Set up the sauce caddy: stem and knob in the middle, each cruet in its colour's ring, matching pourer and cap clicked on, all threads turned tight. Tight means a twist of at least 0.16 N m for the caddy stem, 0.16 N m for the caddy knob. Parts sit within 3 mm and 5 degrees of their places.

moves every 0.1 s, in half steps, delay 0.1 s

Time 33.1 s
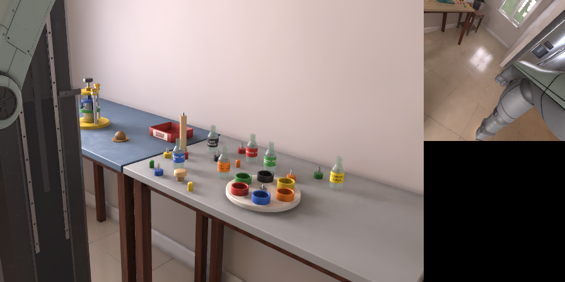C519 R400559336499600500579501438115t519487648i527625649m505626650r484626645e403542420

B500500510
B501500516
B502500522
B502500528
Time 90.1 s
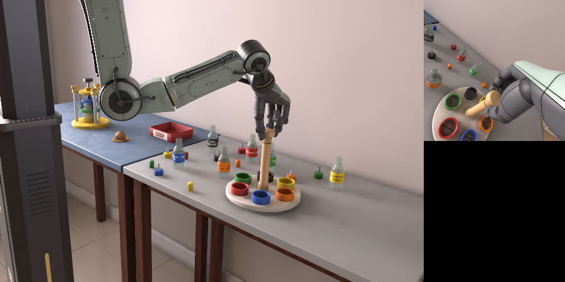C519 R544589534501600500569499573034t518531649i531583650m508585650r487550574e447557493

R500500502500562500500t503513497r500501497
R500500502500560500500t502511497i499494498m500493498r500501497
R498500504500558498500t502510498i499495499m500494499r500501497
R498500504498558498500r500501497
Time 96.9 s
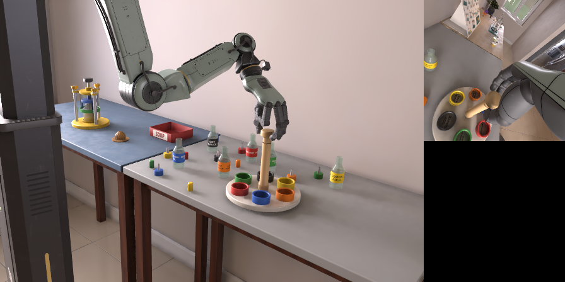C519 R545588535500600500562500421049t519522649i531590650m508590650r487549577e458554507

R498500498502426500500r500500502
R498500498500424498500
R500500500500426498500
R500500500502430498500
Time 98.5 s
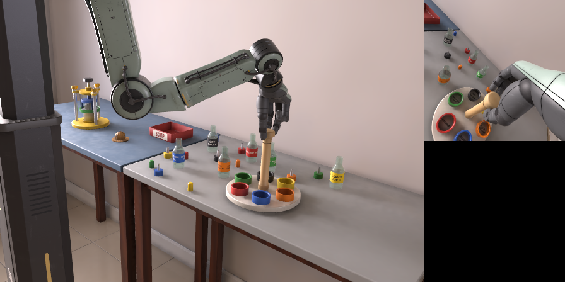C519 R545588534500600500539500592044t519525649i531588650m508588650r487549580e454556494

R502500500500420502500t500504500i500495500m500495500
R502500498500426502500t500501500i500499500m500499500
R502500500500436502500t501508498i500498499m500497498r500500498
R500500500498476502500t501517495i499494498m500494497r500500496
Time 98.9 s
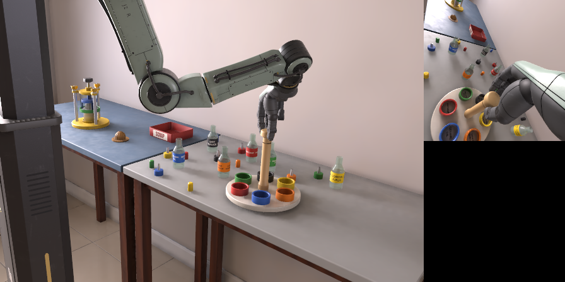C519 R545588534501600501482499598037t519527649i531584650m508583650r487549580e471552495

R498500502498528502500t502523494i499490498m500490497
R496500502500560502500t502524493i499489497m500491497r500500496
R496500502500574500500r500500497
R496502504498580500500t503525493i499489497m499490497r500500497
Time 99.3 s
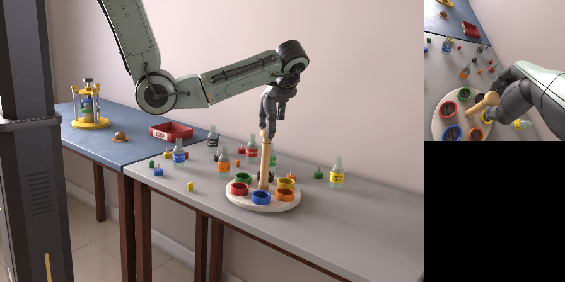C519 R545588534499600500505500600032t518531648i531582649m508581649r487549575e469553495

R498502504498580500500t504523494i499490498r500501497
R498502504500578500500t505522494r500501497
R496502502500574498500t505521495i498492499m500492498r500501497
R496502504500570498500t505518496i499493499m501494499r500501497
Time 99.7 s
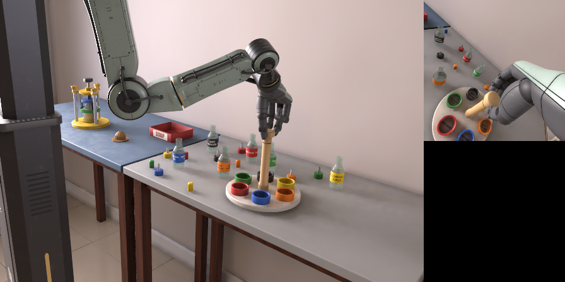C519 R545588534499600500560500580032t518530648i531581649m507581649r487550571e452556494

R498502504500566500500t504516497i499493499
R498504504498562500500t504513498i499495499m500496499r500501498
R498504504498562500500t504511498i499496499m500497499r500501499
R498504504500562500500t504508498i499497499m500498499
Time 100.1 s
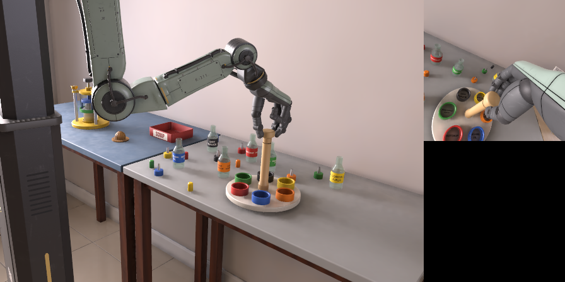C519 R545588534500600500591500542032t518530648i531582650m508581649r487551568e442557493

R498504504500562500500t504506499i499498500m500498500
R500504504498564500500
R500504504498564500500t504510498i499495499m500496499
R500504504500568500500t504512498m500495499
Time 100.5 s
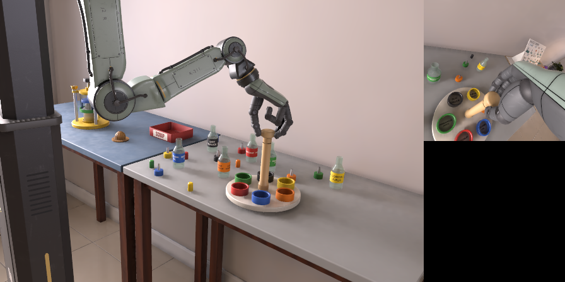C519 R545588534500600500600500495034t519530648i530583650m508582650r487551567e441557493

R500504504500572502500t503511498
R500504504498574502500i500494499
R502504504498578502500
R502502504498576500500t501505499i500497499m500497499
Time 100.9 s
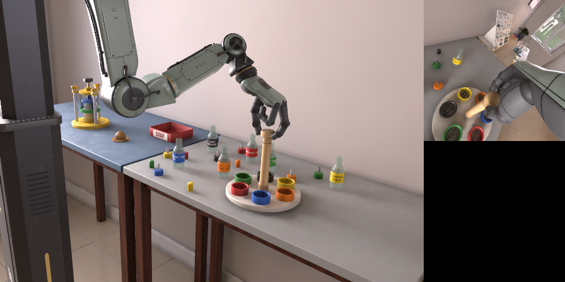C519 R544588534500600500583500444033t519531648i531583650m508582650r487551567e448556499

R502502504498568500500t501500500i499500500m500499500
R500502502t500499500i499501500m500501500
R500500502500484502500
R498500500500446502500t500499500i500501500m500501500
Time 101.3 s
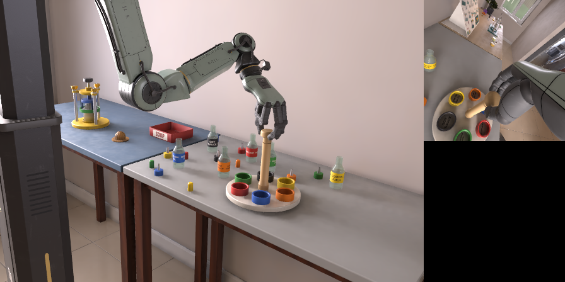C519 R545588535500600500559500419036t519529648i530584650m507584650r487551567e458554507

R498498500500428500500i500501500
R498498500502424498500t500495500i500505500m500504500r500500501
R500498500502426498500t500494500i500507500m500506499r500498506
R500500500500428498500i500505500m501506499r500499506
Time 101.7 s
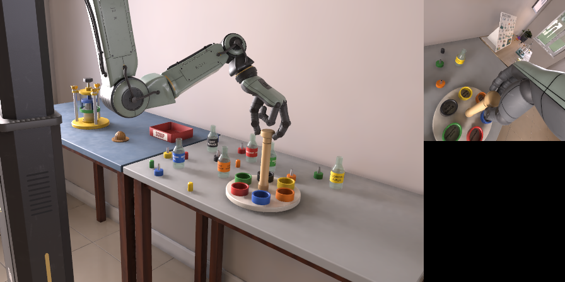C519 R544588535499600500592501461042t519526648i530588650m507587650r487551568e448556499

R500500498500432498500i501501500m501502500r500499507
R500500498502436498500r500499506
R500498498502438500500r500498505
R500500498500440500500i500499500r500499503
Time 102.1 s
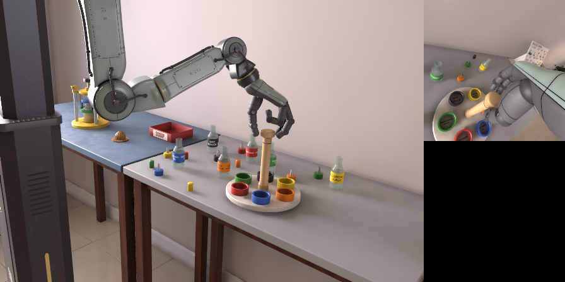C519 R544588535499600500599501511049t519523648i531591650m508591650r487549577e441557493

R502500498500440498500
R502500498502438500500r500500501
R500500498502438500500
R500500498500438500500
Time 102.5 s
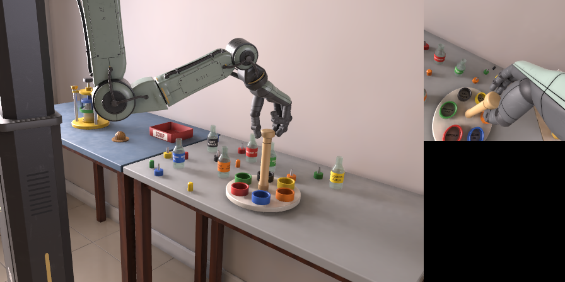C519 R545588534500600500583500556048t519523648i531590650m508590650r487548579e442557493

R500500500500434500500
R502500500500430502500t500502500i500497500m500497500
R502502500500426502500t500504500i500494500m500495500
R502500500500422502500t500504500m500495500
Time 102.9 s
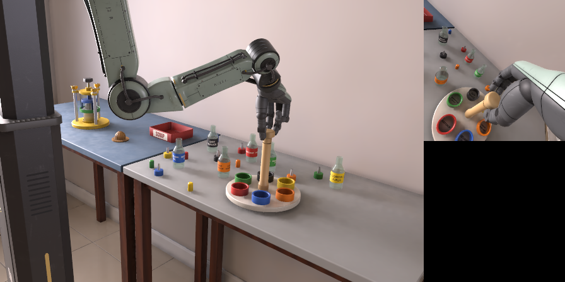C519 R545588534500600500544500590046t519524648i531588650m508589650r487548580e452556494

R500500498500420502500t500504500i500495500m500495500
R500500500500424502500t500503500m500496500
R502500500500432502500t500503500
R502498500500456502500i500498500
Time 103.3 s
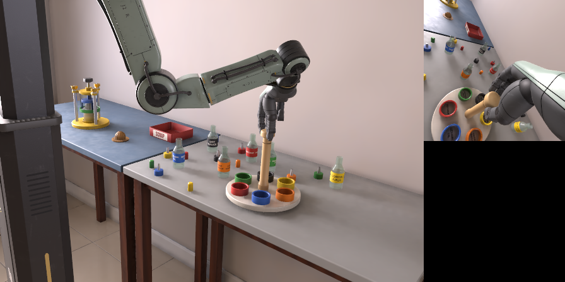C519 R545588534500600500487500599037t519527649i531583650m508583650r487548580e469552495

R500500500500506502500t501512497i499493498m500495498r500500498
R498502500498550500500t502521495i498488497m499491497r500500496
R496500500498570500500
R496502500500578500500t503519496m500491498r500500496
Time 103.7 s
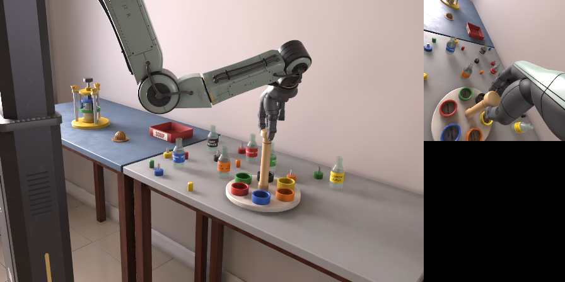C519 R545588534500600500499500600033t518529648i531581650m508581649r487548577e470552495

R498502502500580500500t503516497i499490498m500493498r500500497
R498502502500580500500t503514497i499491498m500494498r500500497
R498502502500574498500t503511498i499493499m500495499r500501497
R496502500498570498500t504509498i499495499m500497499r500501497
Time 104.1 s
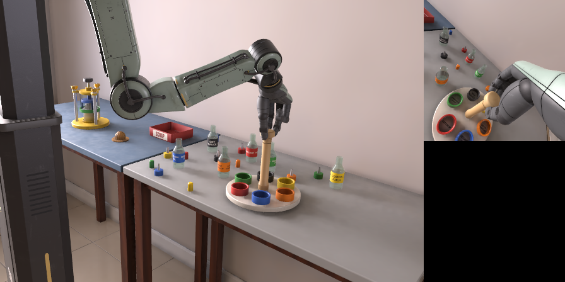C519 R545588534499600500556500583033t518529648i531581650m508581649r487548573e453556494

R496502502498568500500t504507499i499496499m500498499r500501497
R498504502500564500500t503505499m500498499
R498504502500562498500t502504499i500496499r500502499
R498502500498562500500t502506499m500497499
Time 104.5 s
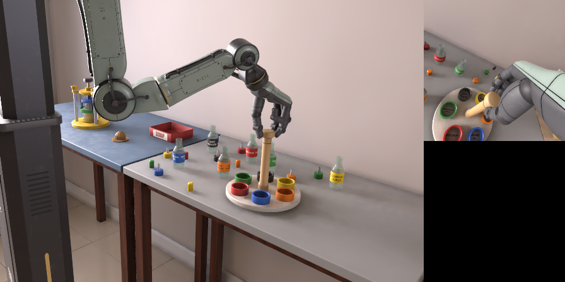C519 R545588534499600501589500546034t519528648i531581650m508582649r487550569e443557493

R498502500498562500500t502509499i499495499m500495499
R498504502498562500500t502512498i499493498m500493498r500500499
R498502502498564500500
R498502502500566500500t502510498m500494498
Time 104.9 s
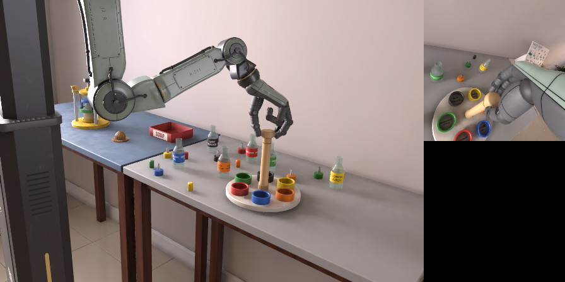C519 R545588534500600500600500500033t519529648i531581650m508582650r487551569e441557493

R498504502500570500500i499494499r499501499
R498502502498572502500
R498502502498576502500t502509499
R500502502498578500500t501506499i499495499m500496499
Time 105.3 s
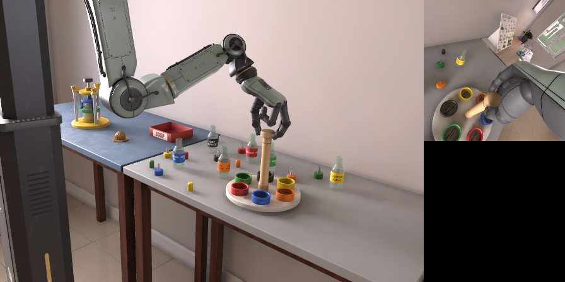C519 R545588534500600501586500449033t520530648i531582650m508582649r486552568e447557498

R500502502498572502500t500502500i500499500m500499500
R498502504500558502500t500500499i500501500m500501500
R498502502500532502500t500499500
R498502502498510502500i500501500
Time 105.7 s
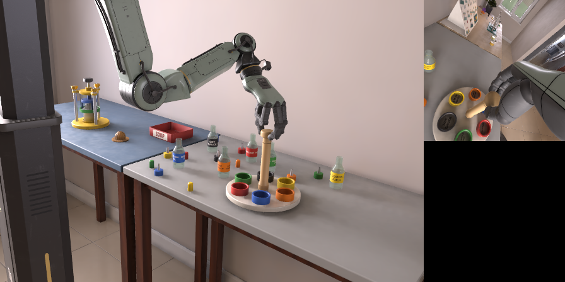C519 R545588535500600501553500415036t519529648i531583650m508585650r486552568e458554507

Rt500498500m500500499
Rt500497500i500503500m500503500
R500500500t500494500i499507499m500506500r501498504
Ri499508499m500506500r501497507
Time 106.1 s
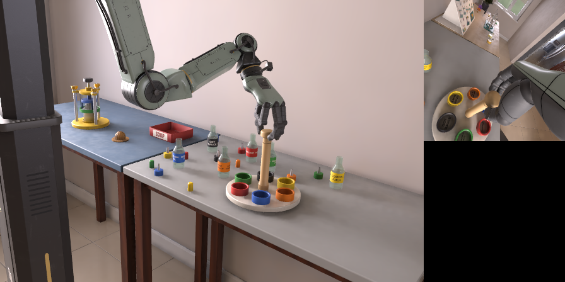C519 R544588535500600500552500414041t519526648i532586650m508587650r486552568e459554508

Ri499504500m500503500r501497508
R500498500500494500500r500499507
R500498500500470500500i500498500m500499500r500500505
R500498500502446500500r500500503
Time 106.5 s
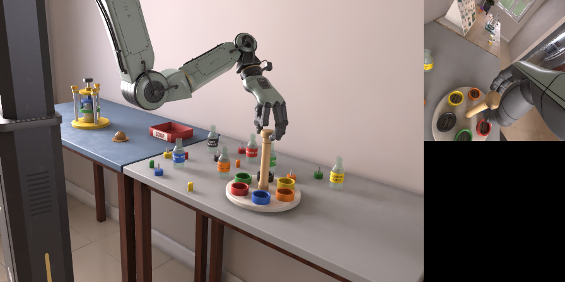C519 R545588535500600500556500417050t519522648i530591650m508591650r487549577e459554508

R498498498502432500500
R498498498500424498500
R498500498500424498500
R498500498502428498500
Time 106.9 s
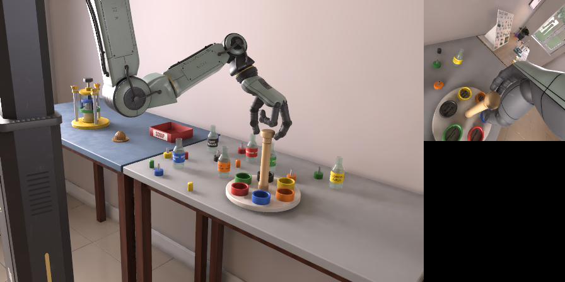C519 R545588535499600500590501457049t519522648i531590650m508590650r487549579e449556500

R500500500502432498500
R500500500500434498500
R500500498500436500500
R500500498502438500500
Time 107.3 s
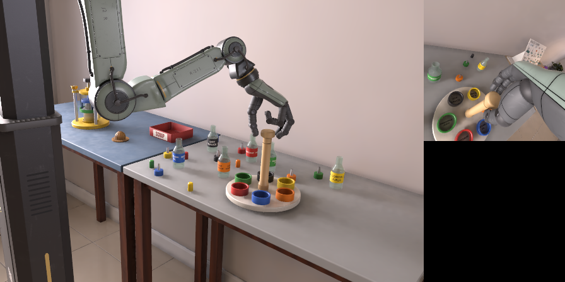C519 R544588535500600499600501508049t519522648i531590650m508590650r487548579e441557494

R500500500502440500500
R500500498502440500500
R500500498502438500500
R500500498500438500500
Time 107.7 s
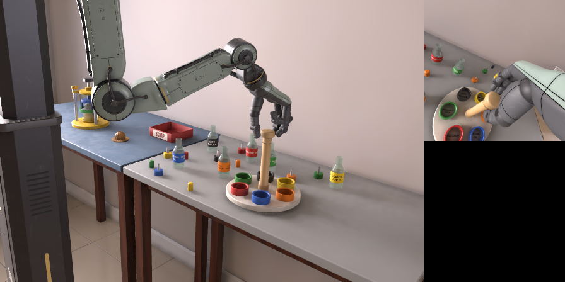C519 R544588534499600500585501552049t519522648i531590650m508590650r487548579e442557493

R502500500500436500500
R502500500500432500500t500501500i500499500m500499500
R502500498500428500500t500504500i500496500m500495500
R502500498500424502500i500496500
